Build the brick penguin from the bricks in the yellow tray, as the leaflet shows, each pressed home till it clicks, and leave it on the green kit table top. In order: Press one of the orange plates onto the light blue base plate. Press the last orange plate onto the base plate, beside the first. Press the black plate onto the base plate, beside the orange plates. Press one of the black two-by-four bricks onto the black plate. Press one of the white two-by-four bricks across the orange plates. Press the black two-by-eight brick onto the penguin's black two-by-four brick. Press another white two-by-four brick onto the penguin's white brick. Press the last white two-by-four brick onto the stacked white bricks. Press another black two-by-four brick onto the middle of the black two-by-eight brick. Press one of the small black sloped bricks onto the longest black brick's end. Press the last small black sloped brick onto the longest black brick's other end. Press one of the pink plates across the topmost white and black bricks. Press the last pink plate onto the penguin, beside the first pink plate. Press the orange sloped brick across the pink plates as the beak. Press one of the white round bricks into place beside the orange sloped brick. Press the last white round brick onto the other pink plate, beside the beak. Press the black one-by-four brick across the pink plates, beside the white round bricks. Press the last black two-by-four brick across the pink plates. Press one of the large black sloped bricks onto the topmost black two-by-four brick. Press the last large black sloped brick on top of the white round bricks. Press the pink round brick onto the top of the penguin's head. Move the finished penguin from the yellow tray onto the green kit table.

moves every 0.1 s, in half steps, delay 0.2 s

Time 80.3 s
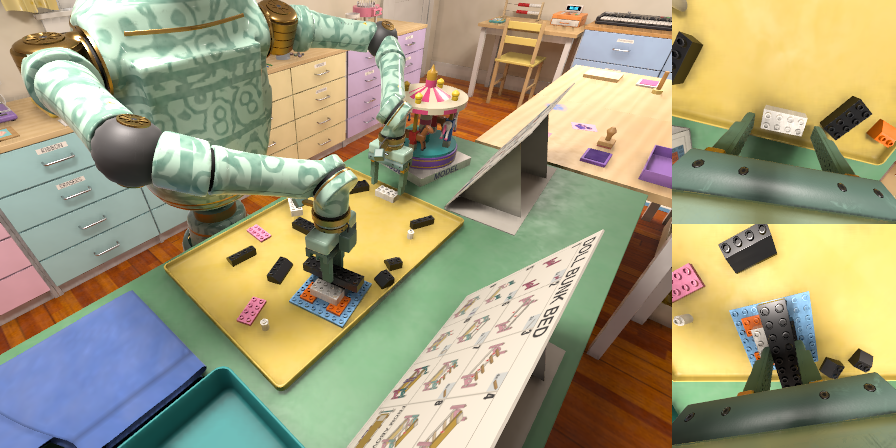C539 R497636378500600500550500587030e432556359 L535642468500600500424500565079e532559535

R504506506 L500522502
R502506504 L498520500
R500506502 L498512500
R498506500 L500504500500500500460
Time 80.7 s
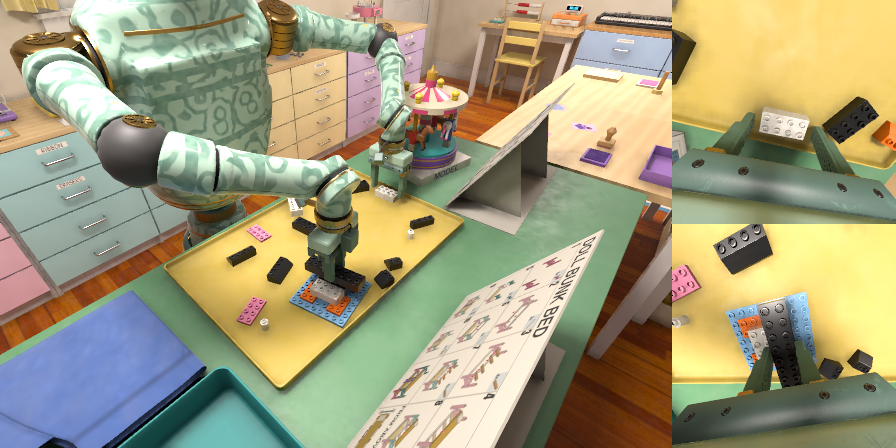C539 R498637379500600500551500586030e433557360 L536645468500600500424500565079e532560534

R498510500 L500502500500500500460
R498514500 L498500500500500500460
R498522500 L498500500500500500490
R498528500500500500500 L500500500500500500490
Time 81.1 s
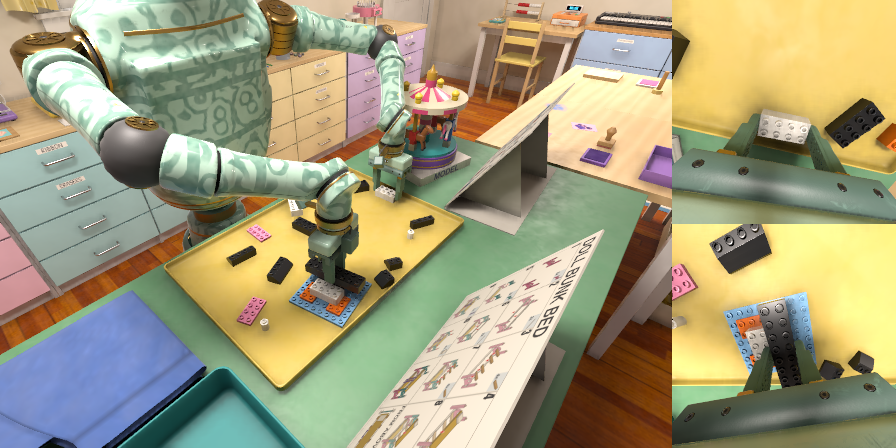C539 R498638379500600500551500586030e434558360 L536647468500600500424500566063e532561533

L502500500500500500490
hold
R498520500
hold
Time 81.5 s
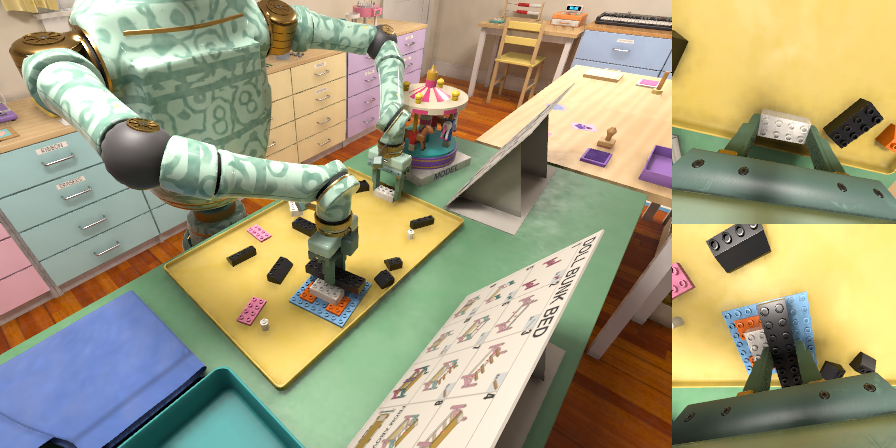C539 R498639379500600500551500586030e434559361 L535647468500600500424500566063e532561533

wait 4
L502500498
hold
hold
L502500498
hold
R498518500
R498510500
R498502500500500500511
R498500500
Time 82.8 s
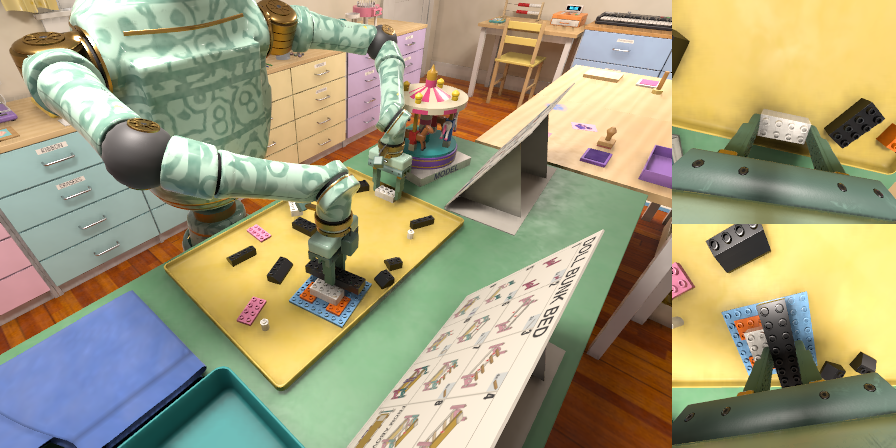C539 R498640379500600499551500586030e434559361 L535647468500600500424500566063e532561533

hold
hold
R500496500
R500484500
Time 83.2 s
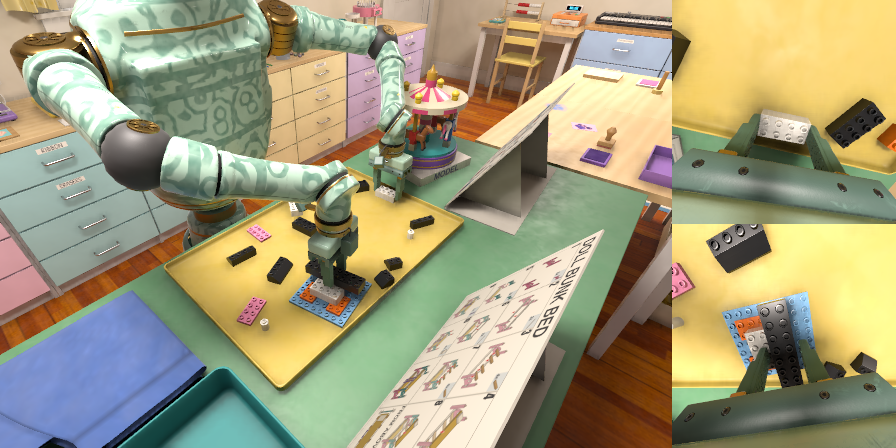C539 R498640379500600499551500586041e433559360 L536647468500600500424500566063e532561533

R500470500
R498464502500498500500
R496468504500494502500
R493480514500488502500
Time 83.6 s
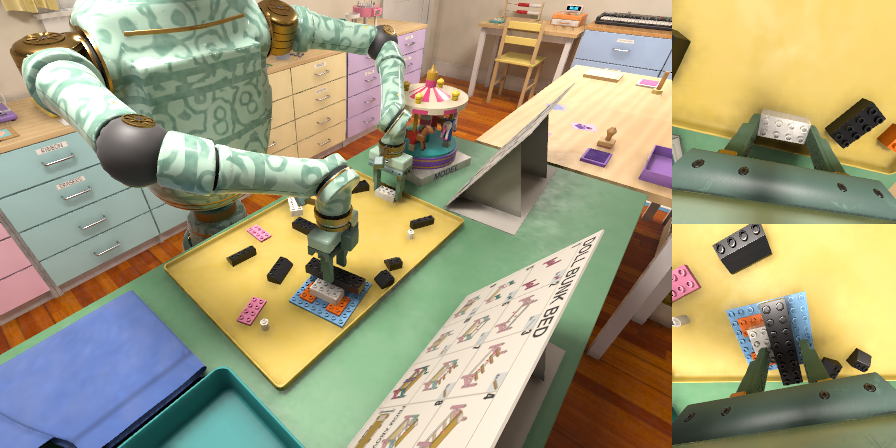C539 R498635379500600499551500586041e433557360 L536647468500600500424500566063e532561533

R491492525500478500500
R486498539502464500500
R479500553502452500500
R474500568500440498500
